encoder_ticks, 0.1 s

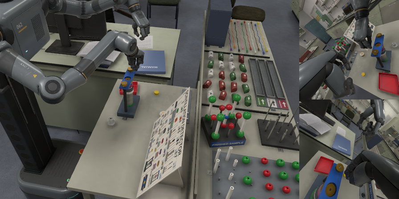R joints 54 20 -47 92 64 -72 -15, 553 113 239, 0 0 -100, 19 98 0, 0, tips 18 47 120, 24 54 125, 6 48 123, -14 43 56. L joints 17 59 -1 118 74 -80 -7, 546 292 312, 1 0 -100, -77 64 -1, 11, tips 17 -27 107, 26 -65 109, 6 -44 75, -13 -40 66. Torso joints 753. Base. Camera 816 -922 958, -13 74 -66, 98 19 2
2659,2271,1513,3091,2780,1229,1883,0,18,47,120,24,54,125,6,48,123,-14,43,56,2237,2723,2033,3390,2894,1142,1973,11,17,-27,107,26,-65,109,6,-44,75,-13,-40,66,753,0,0,2048

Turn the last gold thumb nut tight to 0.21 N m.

2683,2255,1516,3057,2853,1207,1770,30,17,19,123,26,75,124,6,76,125,-14,41,65,2235,2723,2035,3391,2895,1142,1973,12,17,-26,107,25,-65,109,6,-44,74,-13,-40,66,753,0,0,2048
